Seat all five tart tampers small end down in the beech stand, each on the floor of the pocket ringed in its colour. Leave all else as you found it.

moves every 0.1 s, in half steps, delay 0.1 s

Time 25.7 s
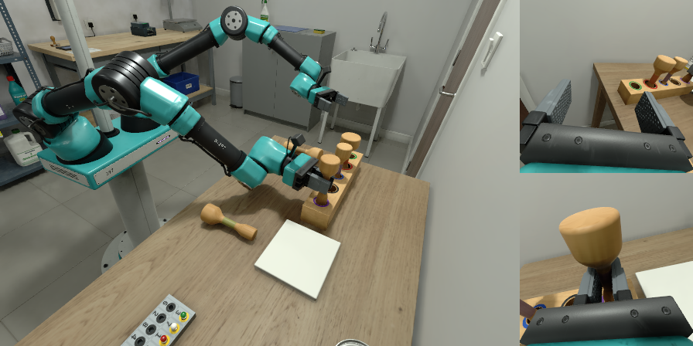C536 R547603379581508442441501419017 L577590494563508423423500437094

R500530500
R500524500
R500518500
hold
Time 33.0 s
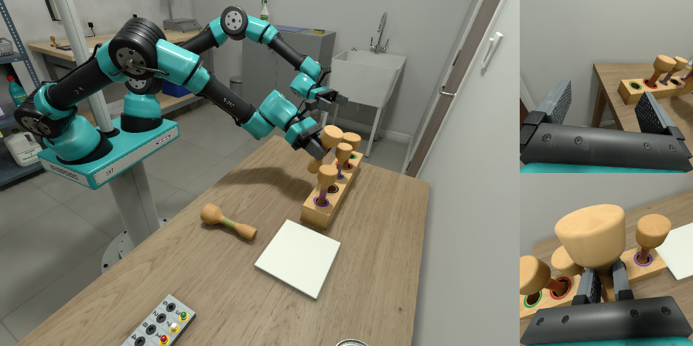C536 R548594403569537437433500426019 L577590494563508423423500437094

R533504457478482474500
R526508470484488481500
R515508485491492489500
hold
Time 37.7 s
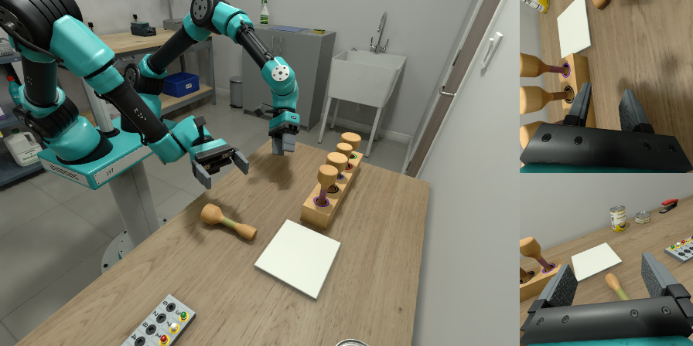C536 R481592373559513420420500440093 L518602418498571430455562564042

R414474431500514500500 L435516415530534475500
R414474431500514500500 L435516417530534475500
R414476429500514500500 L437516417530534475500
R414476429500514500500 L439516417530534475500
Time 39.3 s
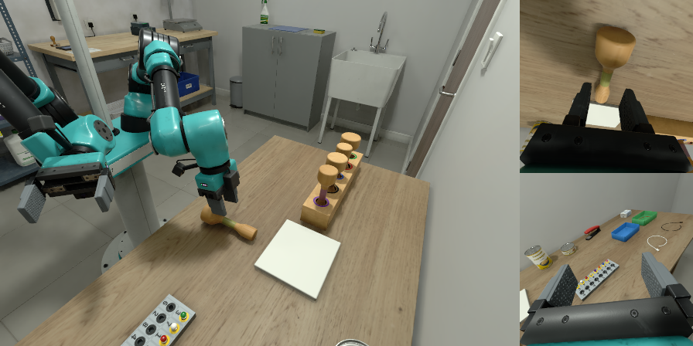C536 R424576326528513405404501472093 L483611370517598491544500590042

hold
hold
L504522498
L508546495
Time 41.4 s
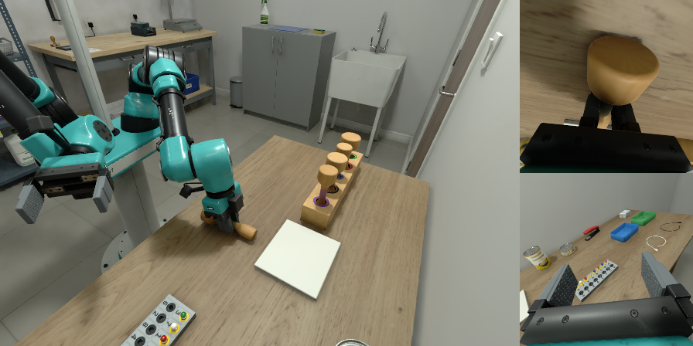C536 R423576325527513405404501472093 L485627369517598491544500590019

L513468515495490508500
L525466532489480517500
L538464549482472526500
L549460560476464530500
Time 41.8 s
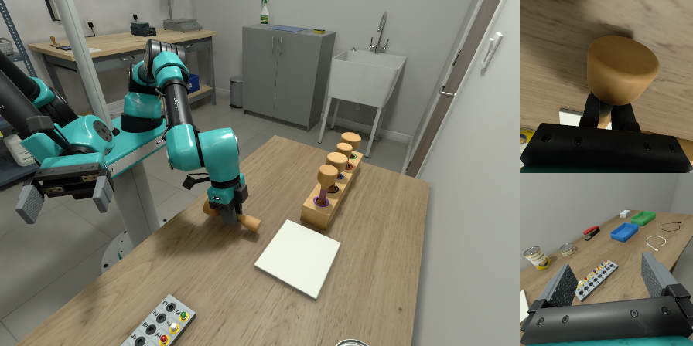C536 R423576325528513405404501472093 L488621372512599488537507593019

L558462570475462534500
L562462575475462534500
L564462577477462534500
L568462577477462534500
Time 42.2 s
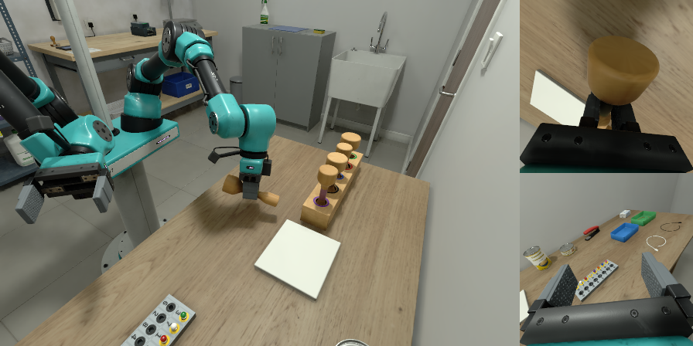C536 R423576325528513405404501472093 L499613386494595471507529595019

L568466577477462534500
L568466577477462534500
L572466576477460532500
L574468576475460532500
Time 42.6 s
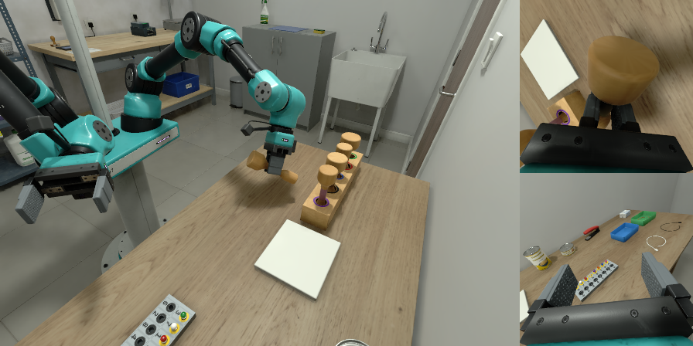C536 R423576325528513405404501472093 L513606403483586451471543585019

L576470574475462534500
L578472572475462534500
L580474572477462532500
L582476570477462532500
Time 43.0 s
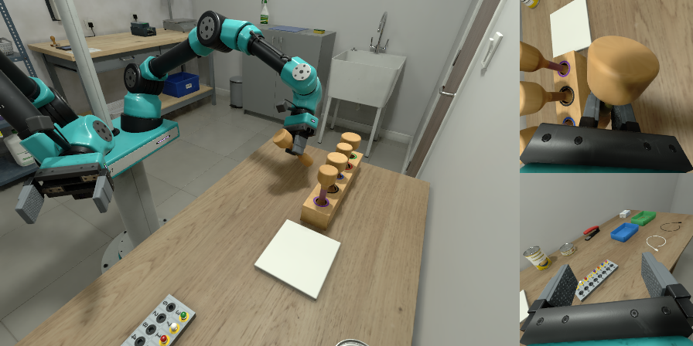C536 R423576325528513405404501472093 L530599419481570431437545563019

L586478565475462532500
L591480563475462534500
L593484557475462534500
L596486548475460532500
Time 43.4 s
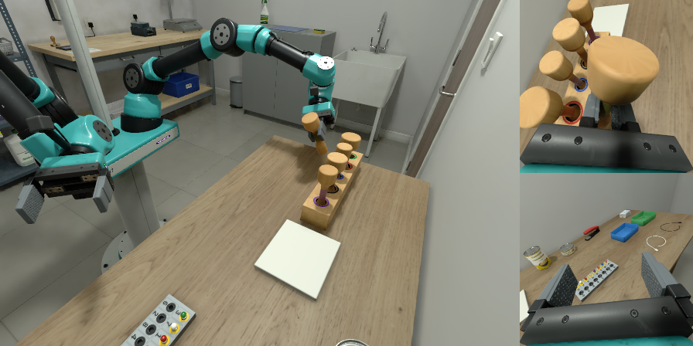C536 R423576325528513405404501472093 L548594434488552415413535534019

L595492534477460532500
L592498519477462532500
L581504503478466528500
L570508492482470524500
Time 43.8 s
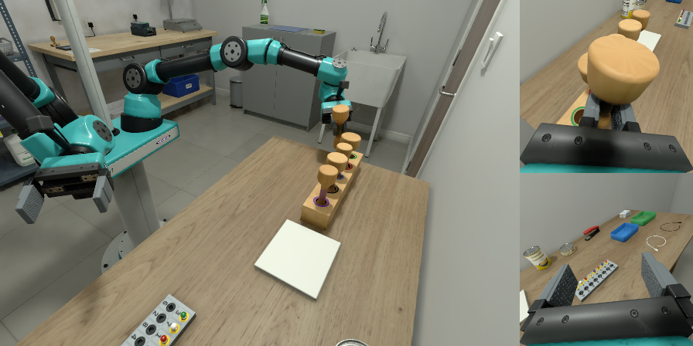C536 R423576325528513405404501472093 L569592442503534406401515502019

L549510488487478517500
L529510486491486509500
L513504489
L504502496498498502500
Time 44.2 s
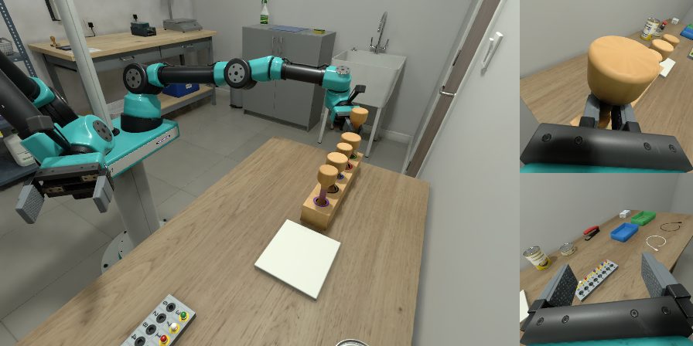C536 R423576325527513405404501472093 L580594440515526405401501485019

hold
hold
L500506498502500500500
L502510498
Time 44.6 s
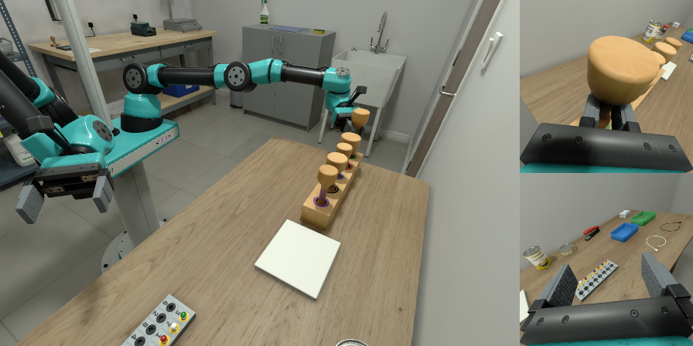C536 R423576325527513405404501472093 L581594440516525404401500484019

L502514498502500500500
L500516498
L500520500
L500526500
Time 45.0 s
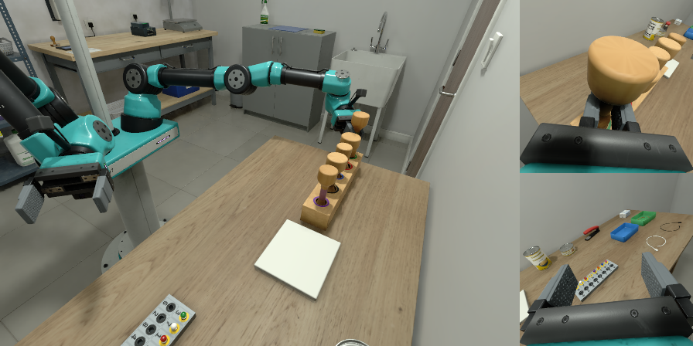C536 R423576325527513405404501472093 L581597439516526405401500484019

L500530500
L500532500
L500532500
L500528500
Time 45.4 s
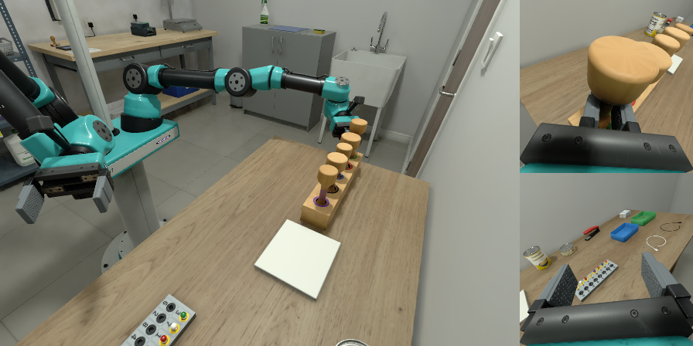C536 R423576325527513405404501472093 L581603439516526405401500484019

L500524500
L500518502
hold
hold
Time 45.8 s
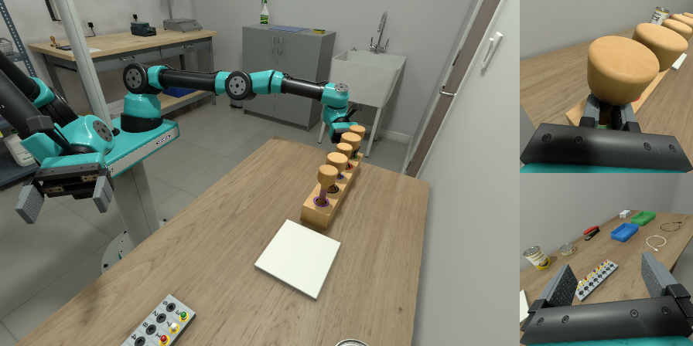C536 R423576325527513405404501472093 L581608439516526405401500484019

L500504500
hold
L500504500500500500540
L500504500500500500540
L500502500500500502540
L500496502500500500540
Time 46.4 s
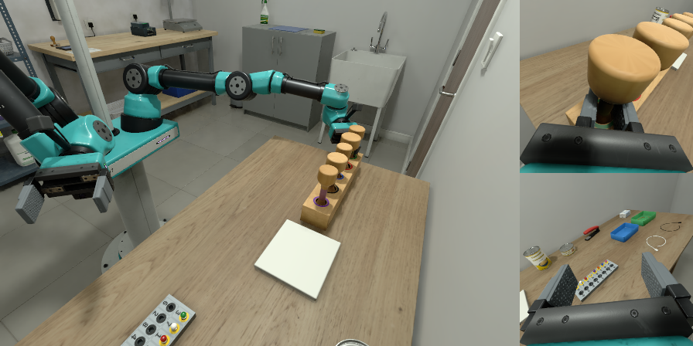C536 R423576325528513405404501472093 L581608439516526405401500484028

L500496506500500500540
L497494518500500500540
L494492531502500500539
L492486549
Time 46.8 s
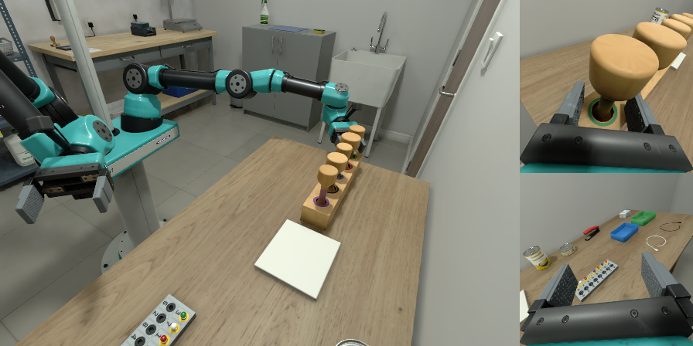C536 R423576325527513405404501472093 L581608441516526405401500484064

L491482559
L491476565
L489472563
L491472557
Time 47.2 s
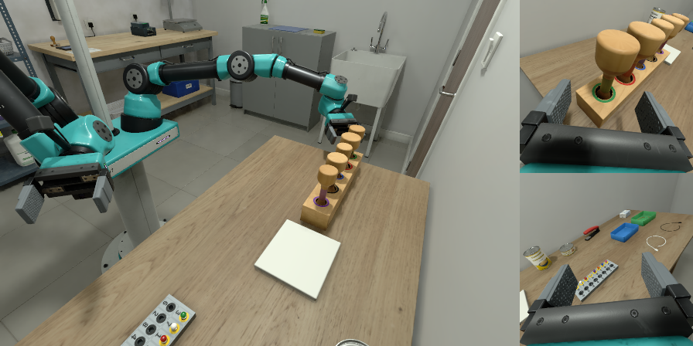C536 R423576325528513405404501472093 L579604453516526405401500483094

L494474547
L494480531
L498488520
L499496510
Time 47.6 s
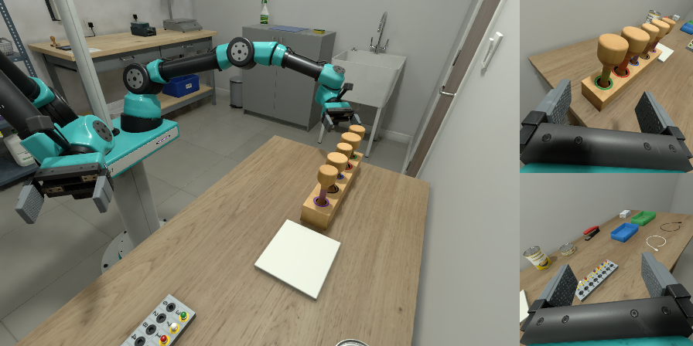C536 R423576325528513405404501472093 L577598463516527405401500483094

hold
hold
hold
hold
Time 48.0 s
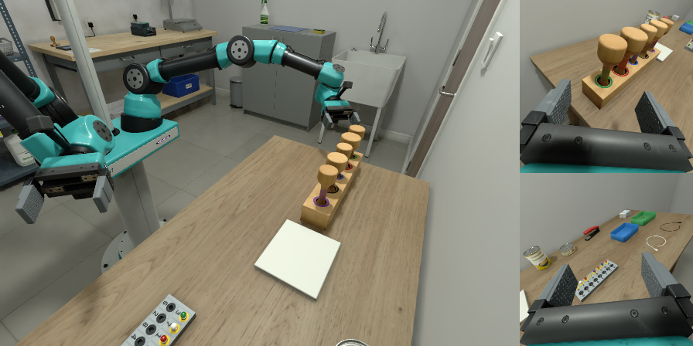C536 R423576325527513405404501472093 L577598464516527405401500484094

hold
hold
hold
hold
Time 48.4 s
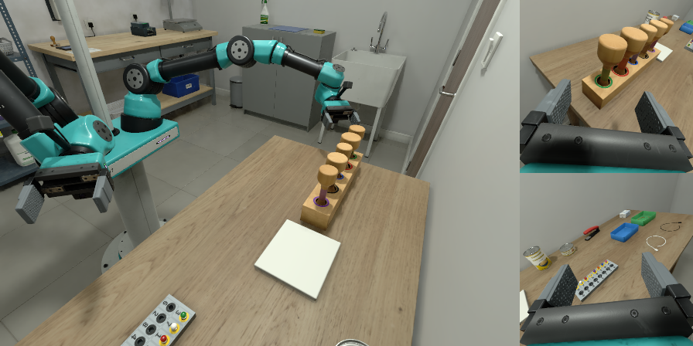C536 R423576325527513405404501472093 L577598464516527405401500484094

hold
hold
hold
hold
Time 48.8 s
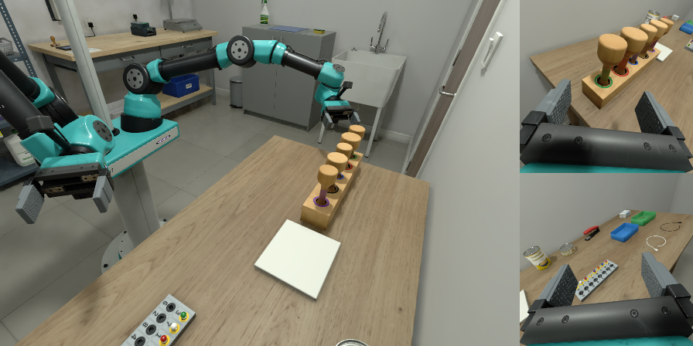C536 R423576325527513405404501472093 L577598464516527405401500484094

done
